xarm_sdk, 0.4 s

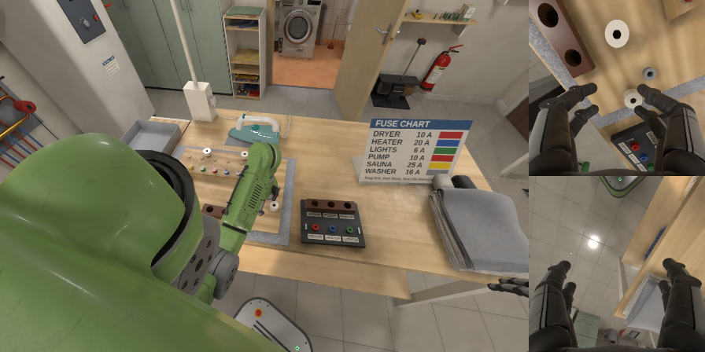R 468 -414 204, 0 1 -100, 58 81 1, 126, tips 18 -74 147, 18 74 147, -18 74 147, -18 -74 147. L 402 280 86, 0 0 -100, 100 0 0, 56, tips 19 36 146, 18 -36 146, -18 -36 146, -18 36 147. Base. Head 37 53. Camera 91 44 764, 48 37 -80, 60 -80 0
right.set_servo_cartesian([468.1, -413.5, 204.5, 179.6, -0.1, 144.3])
right.set_gripper_position(850)
right.move_thumb(18.4, -73.9, 146.7)
right.move_index(18.4, 73.7, 146.7)
right.move_middle(-18.4, 73.7, 146.7)
right.move_ring(-18.4, -73.7, 146.7)
left.set_servo_cartesian([401.9, 280.4, 86.1, -179.9, 0.0, 90.2])
left.set_gripper_position(376)
left.move_thumb(18.7, 35.9, 146.4)
left.move_index(18.4, -35.9, 146.3)
left.move_middle(-18.4, -35.9, 146.5)
left.move_ring(-18.4, 35.8, 146.9)
base.move(0.0, 0.0, 0.0)
head.move(37.1, 52.7)

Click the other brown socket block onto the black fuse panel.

right.set_servo_cartesian([468.4, -413.6, 204.5, 179.6, -0.1, 144.3])
right.move_ring(-18.4, -73.6, 146.7)
left.set_servo_cartesian([402.1, 280.2, 86.0, -179.8, 0.0, 90.2])
left.set_gripper_position(374)
left.move_thumb(18.7, 35.4, 146.1)
left.move_index(18.4, -35.7, 146.3)
left.move_middle(-18.4, -36.0, 146.5)
left.move_ring(-18.4, 35.7, 146.9)
base.move(33.1, -49.3, 13.2)
